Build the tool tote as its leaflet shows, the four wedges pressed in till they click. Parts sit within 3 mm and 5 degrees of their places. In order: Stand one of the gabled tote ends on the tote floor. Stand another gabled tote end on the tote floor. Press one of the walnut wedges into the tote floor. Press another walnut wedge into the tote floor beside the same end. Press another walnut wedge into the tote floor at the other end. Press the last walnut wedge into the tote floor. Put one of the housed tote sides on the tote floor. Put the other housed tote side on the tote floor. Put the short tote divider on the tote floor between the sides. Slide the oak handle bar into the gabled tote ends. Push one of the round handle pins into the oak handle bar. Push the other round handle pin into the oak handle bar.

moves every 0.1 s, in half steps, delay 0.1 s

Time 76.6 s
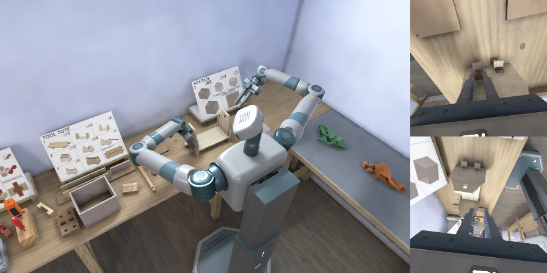C546 R558795606445577466553500415030e662748577 L485855571529594518446500584025e422782486

L502508498
L502510498
L500508498
L500508498
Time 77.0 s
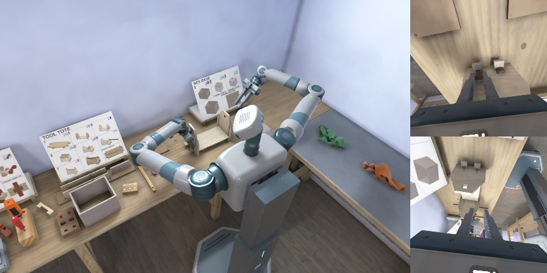C546 R558795606445577466553501415030e662748577 L485857571529594518446500584025e422783486

L500508498
hold
hold
hold
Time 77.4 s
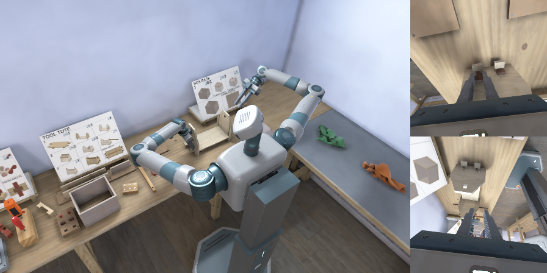C546 R558795606445577466553501415030e662748577 L485858571529594518446500584025e422784486

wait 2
L501504496
L501512496
L502518498
L500518498
L500518498
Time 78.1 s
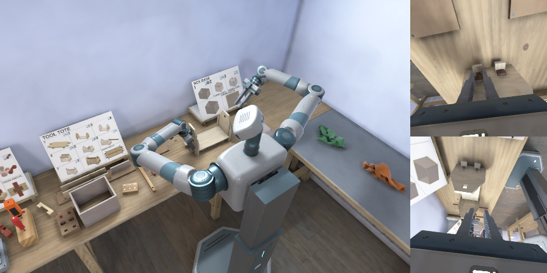C546 R558795606445577466553501415030e662748577 L485860571529594518446500584025e423785486

L500518498
L500516498
L500514498
L500516498
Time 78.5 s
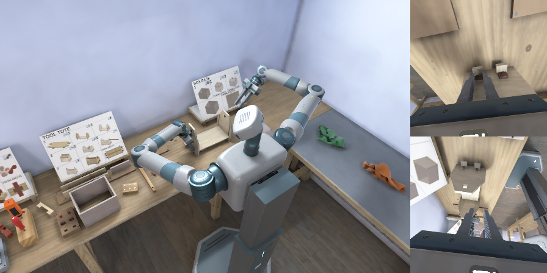C546 R558795606445577466553501415030e662748577 L485862571529594518447500584025e423786486

L500520498
hold
hold
L500512498
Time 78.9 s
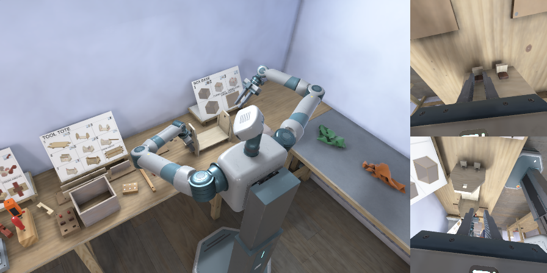C546 R558795606445577466553501415030e662748577 L485863571529594519447500585025e423787486

L500506498
L500498498
L500494498
L500492498
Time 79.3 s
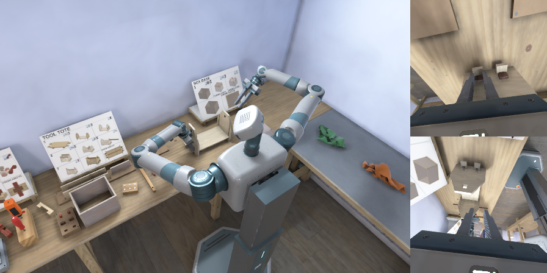C546 R558795606445576466553500415030e662748577 L485863571529594518447500585025e423787486

hold
hold
hold
hold
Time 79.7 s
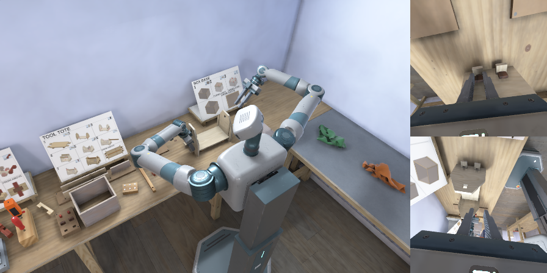C546 R558795606445577466553501415030e662748577 L485862571529594518446500584025e423786486

hold
L500502498
L500506498
L500510498
L500512498
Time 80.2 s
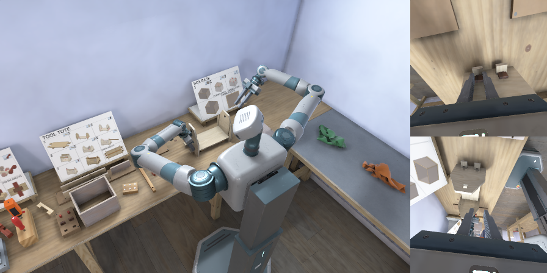C546 R558795606445577466553501415030e662748577 L485862571529594518446500584025e423787486

L499514496
L499518496
L499522496
L499524496e508508506
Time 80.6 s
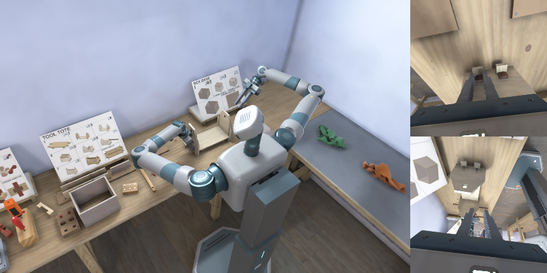C546 R558795606445577466553501415030e662748577 L485863571529594519446500584025e423787485

L500524498e508506506
L500522498
L500518498
L500512498
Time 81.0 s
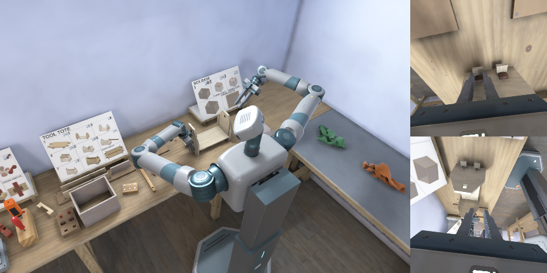C546 R558795606445577466553501415030e662748577 L485863571530594519446500584025e423787486

L500508498
L500502498
L500498498
L500492498
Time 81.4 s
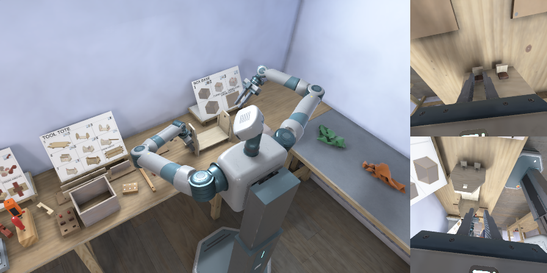C546 R558795606445577466553500415030e662748577 L485863571529594518446500584025e423786486

hold
hold
hold
L502498498
L502502498500500500510
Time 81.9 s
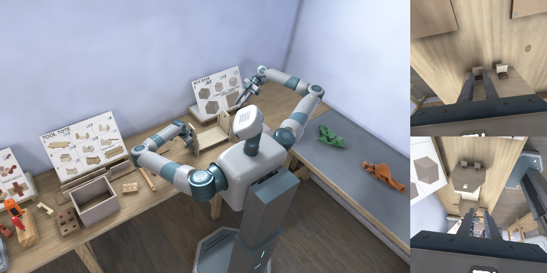C546 R558795606445577466553500415030e662748577 L485862571529594518446500584025e423786486

L502502498500500500509
hold
hold
L497496495
L492478492
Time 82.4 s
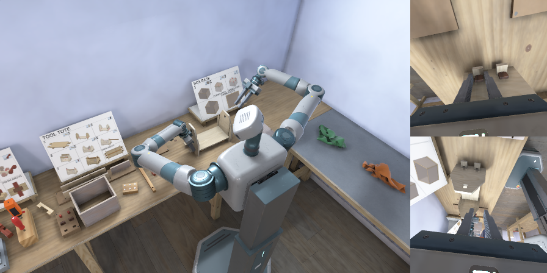C546 R558795606445576466553501415030e662748577 L485863571529594518446500584034e423786486

L485454487
L482430486502502502500
L480412484503508503500
L480390484507520511500e476428493
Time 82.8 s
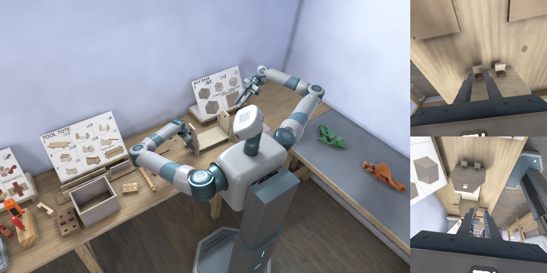C546 R558795606445576466553500415030e662748577 L484857570528594518446500584034e421783485

L472372478510532518500e473412492
L450382452512542524500e463412472
L419412422510546526500e447428436
L395452397506544527500e439450411
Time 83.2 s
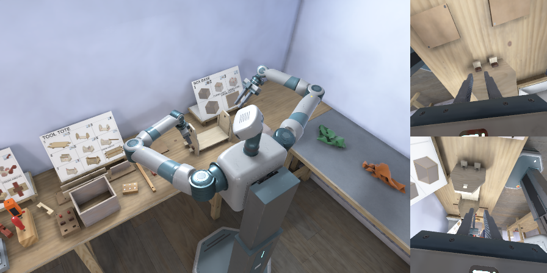C546 R558795606445576466553500415030e662748577 L479838567523595520460491591034e416770482

L382478385504542526500e437464393
L377494380504542526500
L377500380501540524500
L378502380501540524500
